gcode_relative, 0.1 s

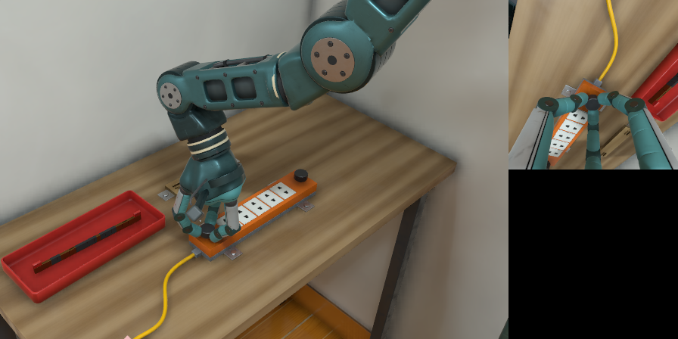R 397 113 47, 11 0 -99, 99 8 11, 18, tips 0 -18 152, 14 8 152, -15 9 151. Base. Camera -174 577 733, 57 -56 -61, -67 -74 5

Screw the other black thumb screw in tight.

G91 G1 X0.6 Y-0.6 Z-0.1 A0.1 B-0.4 C-12.1 S2.8
